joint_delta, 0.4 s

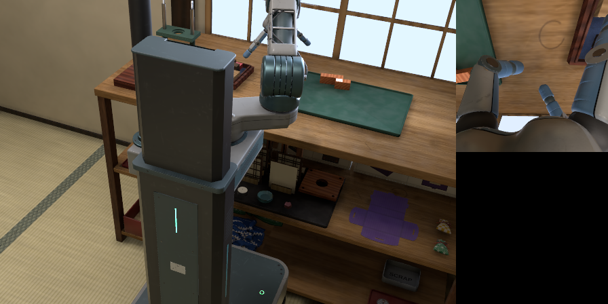R joints 58 -79 50 58 9 70 -31, 637 18 885, 5 -4 -100, 73 68 1, 45, tips 0 -32 157, 124 0 138, 0 32 158, -124 0 138. Torso joints 545. Base. Camera -1109 -482 1737, 75 29 -59, 38 -92 3

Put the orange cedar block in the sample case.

R507580503497553501534501t500500500i500500499m500501500r500500500 B500500500
